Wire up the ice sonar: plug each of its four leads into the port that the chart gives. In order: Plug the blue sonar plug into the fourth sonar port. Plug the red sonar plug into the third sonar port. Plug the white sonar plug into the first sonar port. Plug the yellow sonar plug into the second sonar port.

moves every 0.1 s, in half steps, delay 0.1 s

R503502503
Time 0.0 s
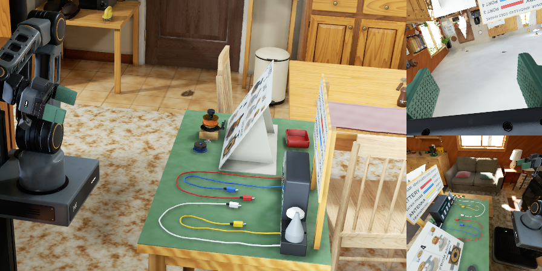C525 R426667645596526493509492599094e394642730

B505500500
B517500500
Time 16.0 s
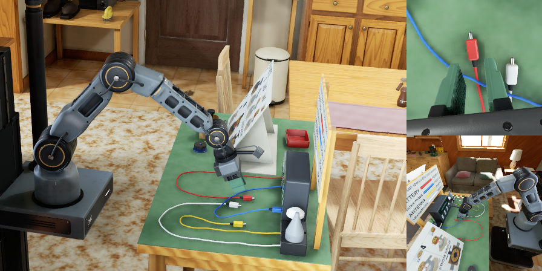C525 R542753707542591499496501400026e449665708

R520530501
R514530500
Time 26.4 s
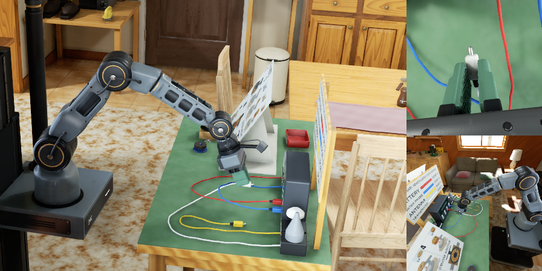C525 R546745702541591494485501401013e448664707

R582516543501494499500
R564532530
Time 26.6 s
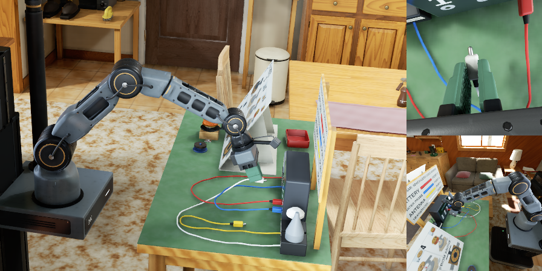C525 R556744708541591495487500401013e455670709

R541538514500498497500
R523534503
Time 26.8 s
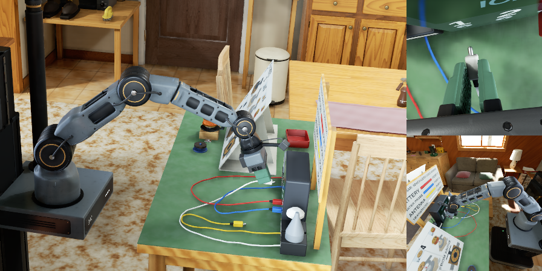C525 R562748711541591496488501401013e461676710

R509520497
R501508499
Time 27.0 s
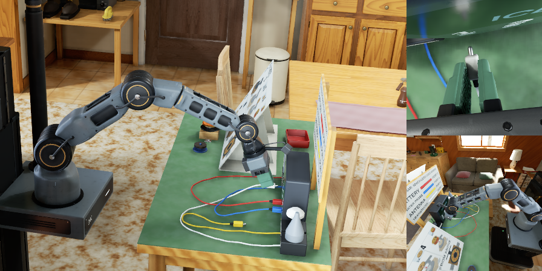C525 R564751710542591496488501401013e463679710

hold
hold
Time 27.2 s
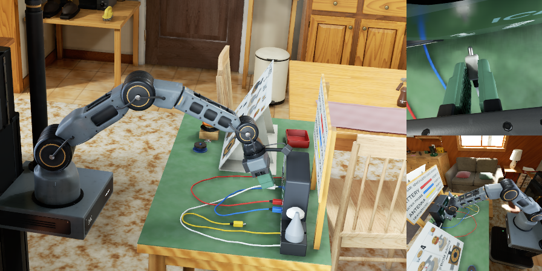C525 R564751710542591496488501401013e463679710

R507502499
R514502498500500503500
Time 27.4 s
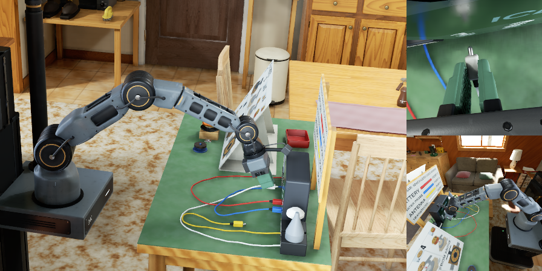C525 R564751710542591496488501401013e463679710

R517504498
R516504499
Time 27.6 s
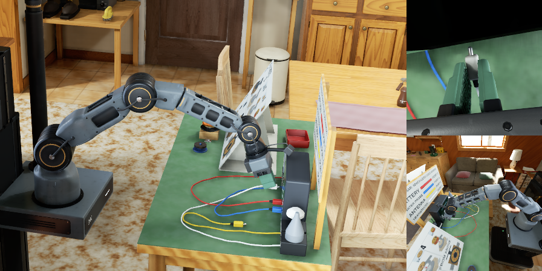C525 R565751710541591496488501401013e465681710

R517502498
R518502496
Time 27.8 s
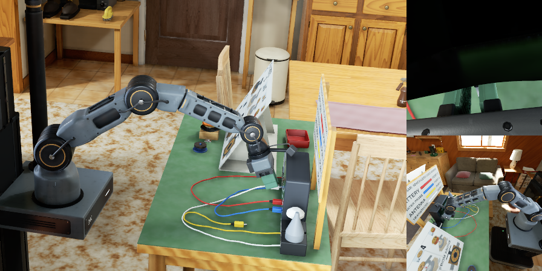C525 R567751710541591496488501401013e466683710

R521504496
R524504496500500497500
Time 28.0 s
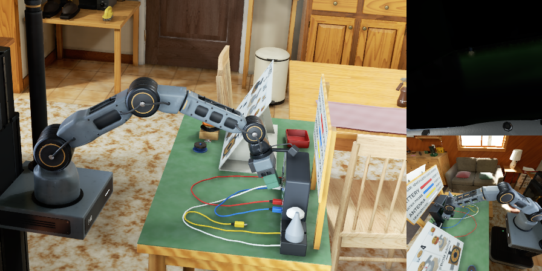C525 R568751710540592496488501401013e467685710

hold
hold
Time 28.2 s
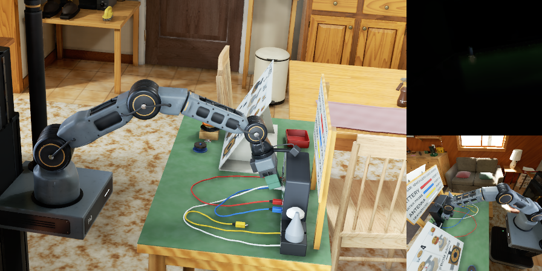C525 R569751710540592496488501401013e468686710

R511504497
R506504497
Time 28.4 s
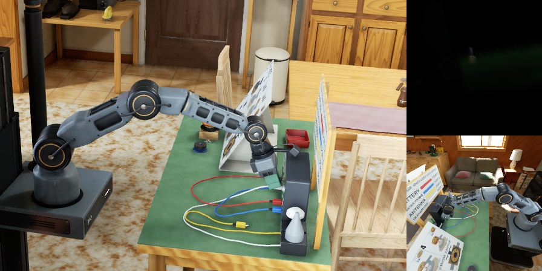C525 R569751710540592496489501401013e468686710

R501504499
R499504499
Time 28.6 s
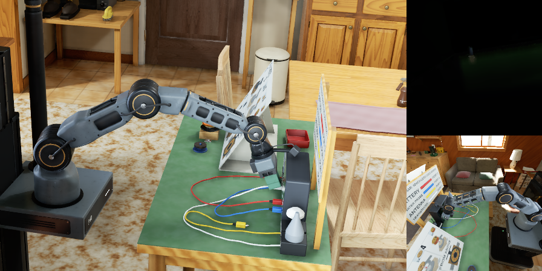C525 R569751710540591496489501401013e468686710

hold
hold
